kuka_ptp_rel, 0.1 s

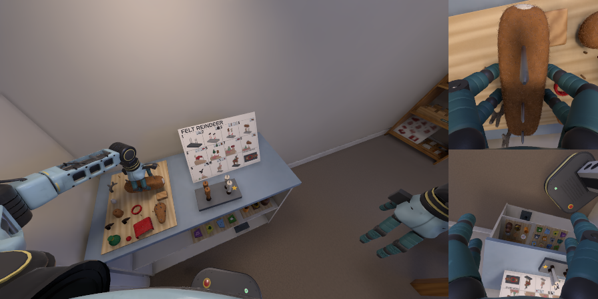R joints 123 108 -117 135 -93 100 75, 302 -379 306, 0 1 -100, -71 71 1, 112, tips 19 -66 131, 19 66 131, -19 66 131, -19 -66 131. L joints 43 68 -66 83 76 -68 34, 444 441 89, 0 0 -100, -94 -34 0, 47, tips 19 32 130, 19 -32 131, -19 -32 131, -19 32 131. Torso joints 787. Base. Camera 130 12 726, 67 10 -73, 14 -99 0

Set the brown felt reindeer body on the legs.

R: PTP_REL {A1 0.01, A2 0.07, A3 0.03, A4 0.08, A5 -0.01, A6 0.04, A7 0.01}
L: PTP_REL {A1 1.34, A2 -2.19, A3 0.20, A4 1.05, A5 -1.22, A6 -2.34, A7 3.00}
L: GRIP(31.7)
